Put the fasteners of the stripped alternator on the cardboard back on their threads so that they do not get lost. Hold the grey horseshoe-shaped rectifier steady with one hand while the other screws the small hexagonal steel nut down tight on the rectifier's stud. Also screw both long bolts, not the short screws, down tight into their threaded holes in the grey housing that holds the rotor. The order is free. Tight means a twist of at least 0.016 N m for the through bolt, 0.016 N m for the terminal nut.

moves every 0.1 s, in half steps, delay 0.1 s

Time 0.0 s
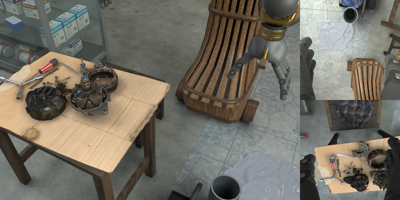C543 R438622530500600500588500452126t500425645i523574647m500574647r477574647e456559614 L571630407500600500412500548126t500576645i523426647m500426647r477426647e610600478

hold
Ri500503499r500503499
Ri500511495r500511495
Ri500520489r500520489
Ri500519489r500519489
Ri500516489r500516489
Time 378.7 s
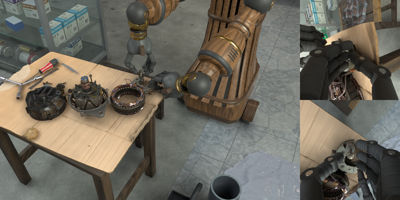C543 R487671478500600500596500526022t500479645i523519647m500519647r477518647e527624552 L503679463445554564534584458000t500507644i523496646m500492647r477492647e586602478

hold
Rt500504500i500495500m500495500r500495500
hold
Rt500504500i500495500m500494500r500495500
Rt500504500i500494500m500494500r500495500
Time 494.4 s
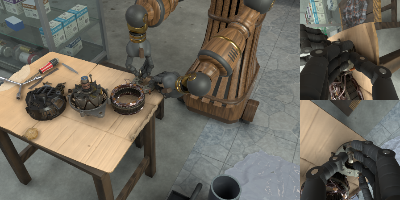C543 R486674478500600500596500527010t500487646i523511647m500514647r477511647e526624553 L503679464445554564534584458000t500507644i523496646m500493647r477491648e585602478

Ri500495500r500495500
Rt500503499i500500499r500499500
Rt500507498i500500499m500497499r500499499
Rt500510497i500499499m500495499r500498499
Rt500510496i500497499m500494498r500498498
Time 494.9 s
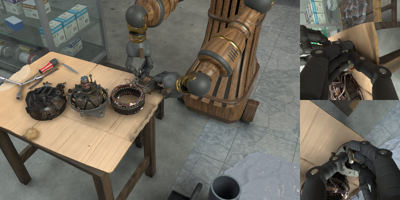C543 R486674478500600500596500527009t500488645i523507646m500515647r477507647e526624553 L503679463445554564534584458000t500507644i523496646m500493647r477491648e585602478

R500500500500516500500t500508497
R500500500500554500500m500492497r500499499
R502500501500586500500
R502500501500598500500
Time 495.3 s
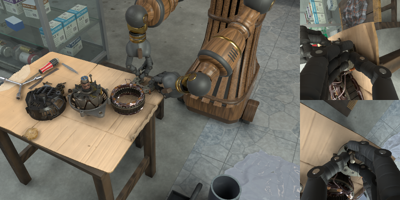C543 R486674478500600500600500508008t500490644i523505645m500516647r477504645e526624553 L503679463445554564534584458000t500507644i523496646m500493647r477492648e585602478

R502500501500598500500
R502500501500598500500
R500500500500598500500
R500500500500598500500
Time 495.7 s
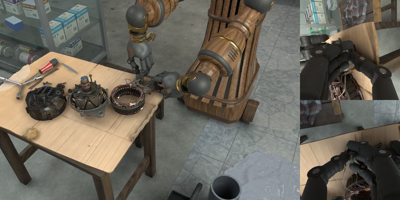C543 R486674479500600500578500437008t500490645i523504645m500516647r477504645e527624554 L503679463445554564534584458000t500507644i523496646m500493647r477492647e585602478

R502498501500598500500
R503498499500598500500
R501500498500598500500
R501500498500600500500
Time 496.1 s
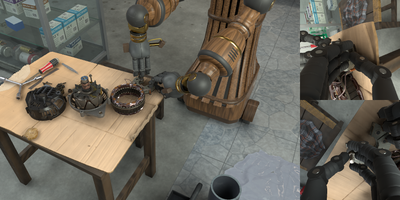C543 R486674479500600500514500401008t500490645i523504645m500516647r477504645e527624554 L503679463445554564534584458000t500507644i523496646m500493647r477492647e586602478

R501500498500600500500
R501500498500598500500
R501500498500598500500
R500500500500598500500
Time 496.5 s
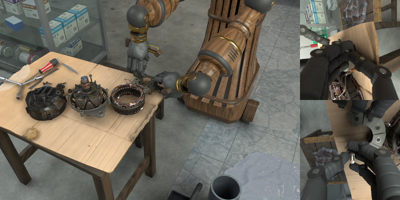C543 R486674479500600500442500419008t500490645i523504645m500516647r477504645e527624553 L503679463445554564534584458000t500507644i523496646m500493647r477492647e586602478

R500500500500598500500
R498500499500598500500
R498500499500598500500
R498500499500598500500
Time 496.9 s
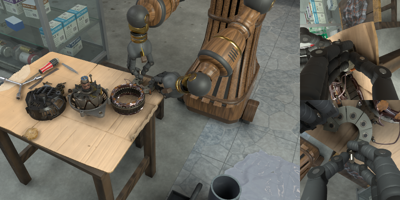C543 R487674478500600500402500481008t500490645i523504645m500516647r477504645e527624553 L503679463445554564534584458000t500507644i523496646m500493647r477492647e586602478

R500500500500598500500
R500500500500598500500
R498500499500600500500
R498500499500600500500
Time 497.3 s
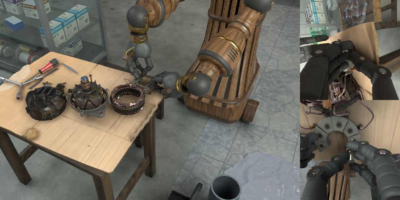C543 R487674478500600500416500554008t500490645i523504645m500516647r477504645e527624553 L503679463445554564534584458000t500507644i523496646m500493647r477492648e585602478

R497500501500598500500
R499500502500598500500
R499500502500598500500
R499500502500596500500
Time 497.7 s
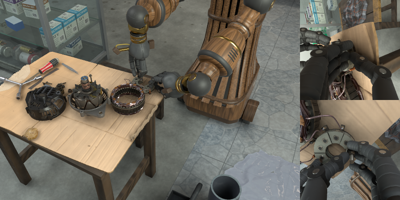C543 R486674478500600500476500597008t500490645i523504645m500516647r477504645e527624553 L503679464445554564534584458000t500507644i523496646m500493647r477491648e585602478

R499500502500568500500
R499500502500528500500
hold
hold
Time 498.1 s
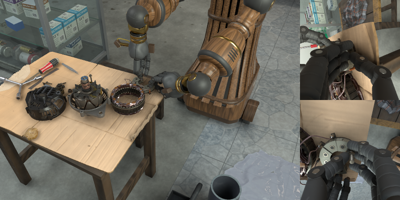C543 R486674478500600499525501597008t500490645i523504645m500516647r477504645e527624553 L503679464445554564534584458000t500507644i523496646m500493647r477491648e585602478

Rt500504499m500494498
Rt500501500m500499500
Rt500499500i500501500m500501500r500501500
Rt500498499i500503500m500503500r500503500
R500500500t500497499i500504500m500504499r500504500
Rt500494500i500508501m500505500r500508501
Rt500491500i500511501m500505500r500511501
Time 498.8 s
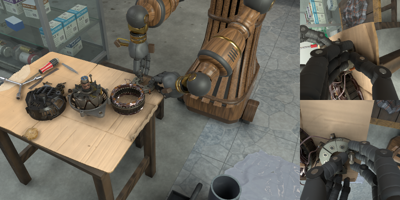C543 R486674478500600500525500597013t500487645i523507645m500518647r477507645e527624553 L503679464445554564534584458000t500507644i523496646m500493647r477491648e585602478

Rt500493500m500501500r500509501
Rt500496500i500506501m500498500r500506501
Ri500503501r500503501
R500498500500488500500r500502501
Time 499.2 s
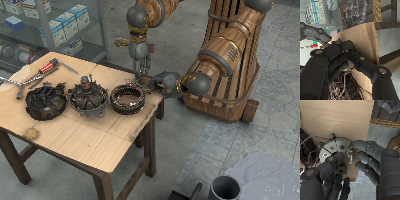C543 R486674478500600500525500597023t500480645i523517646m500521647r477517646e527624553 L503679464445554564534584458000t500507644i523496646m500493647r477491648e585602478

R501498498500450500500i500501500
R503500499500416500500i500501500
R502500501500404500500
R502500501500402500500
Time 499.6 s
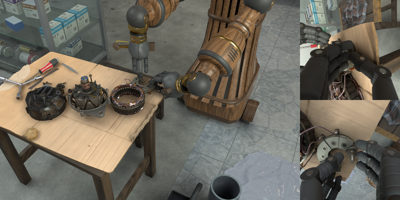C543 R486674478500600500490500599022t500480645i523518647m500519647r477518647e527624553 L503679464445554564534584458000t500507644i523496646m500493647r477491648e585602478

R502498501502402501500
R502498501502402501500
R500500500500402500500
R500500500500402500500
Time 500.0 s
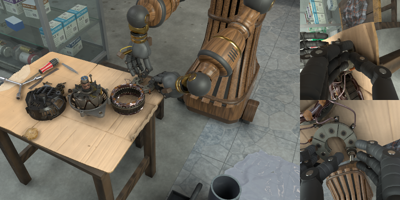C543 R487674478500600500424500565022t500480645i523519647m500519647r477518647e527624553 L503679464445554564534584458000t500507644i523496646m500493647r477491648e585602478

R501500503500402500500
R501500503500402500500
R499500502500402500500
R499498502500402500500
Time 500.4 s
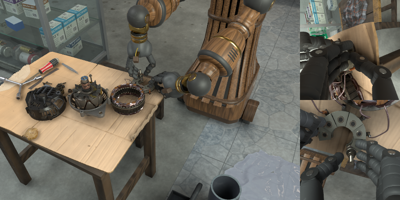C543 R487674478500600500400500496022t500480645i523519647m500519647r477518647e528624553 L503679464445554564534584458000t500507644i523496646m500493647r477491648e585602478

R499498502500402500500
R499500502500402500500
R499500502500402500500
R500500500500400500500
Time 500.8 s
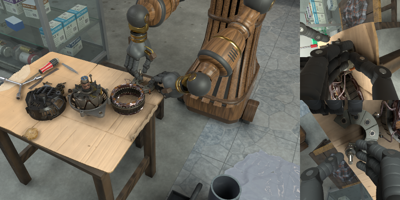C543 R486674479500600500430500428022t500480645i523519647m500519647r477518647e527624554 L503679464445554564534584458000t500507644i523496646m500493647r477491648e585602478

R500500500500400500500
R498500499500402500500
R497500501502402501500
R498500499502402501500
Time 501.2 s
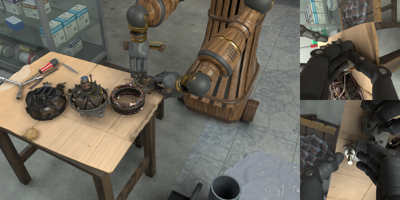C543 R486674479500600500499500400022t500480645i523519647m500519647r477518647e527624554 L503679464445554564534584458000t500507644i523496646m500493647r477491648e585602478

R500498500500402500500
R500498500500402500500
R498500499500402500500
R499500497500402500500
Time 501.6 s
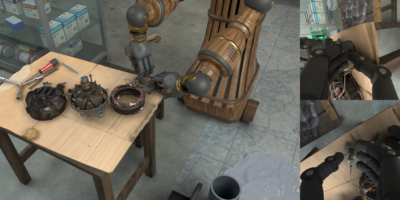C543 R486674479500600500568500427022t500480645i523519647m500519647r477518647e527624554 L503679464445554564534584458000t500507644i523496646m500493647r477491648e585602478

R499500497500402500500
R501500498500402500500
R500500500500402500500
R500498500500428500500
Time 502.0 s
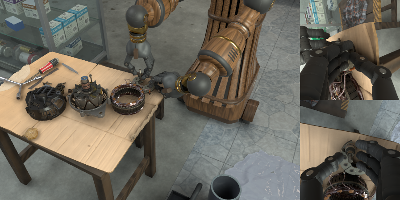C543 R486674478500600500600500494022t500480645i523519647m500519647r477518647e526624553 L503679464445554564534584458000t500507644i523496646m500493647r477491648e585602478

R498498499500468500500
hold
R500500500
Rt500501500i500499500m500499500r500499500
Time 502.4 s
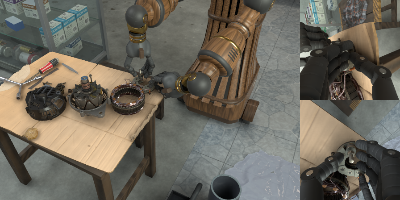C543 R486674478500600500596500527022t500480645i523519647m500519647r477518647e526624553 L503679464445554564534584458000t500507644i523496646m500493647r477491648e585602478

Rt500505500i500495500m500495500r500495500
Rm500495500
Rt500505500i500495500m500495500r500494500
Rt500505500i500495500m500495500r500494500
Rt500505500i500495500m500499500r500494500
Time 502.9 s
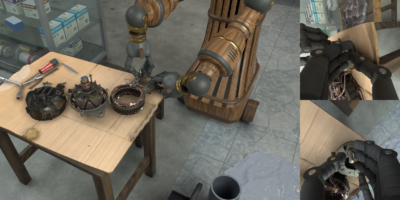C543 R486674478500600500596500526013t500484645i523514647m500515647r477513647e526624553 L503679464445554564534584458000t500507644i523496646m500493647r477491648e585602478

Rt500505500i500495500r500494500
Rt500500499i500495500r500494500
Rt500499500i500495500
Rt500504499i500499499m500497499r500499499
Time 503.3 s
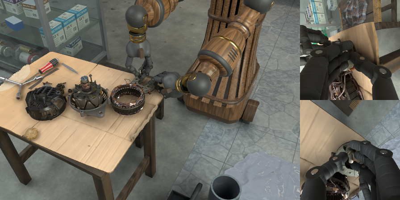C543 R486674478500600500596500526011t500487645i523508647m500515647r477506647e526624553 L503679464445554564534584458000t500507644i523496646m500493647r477491648e585602478

Rt500507497i500499498m500495498r500499498
Rt500510496i500498498m500494498r500498498
Rm500494498
R502500501500526500500m500493498
R502500501500568500500t500507498
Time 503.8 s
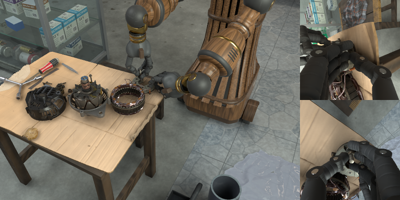C543 R486674478500600500596500526008t500489644i523505645m500515647r477504645e526624553 L503679463445554564534584458000t500507644i523496646m500493647r477492648e585602478

R502500501500592500500
R500500500500596500500m500492497
R500500500500598500500
R502500501500598500500
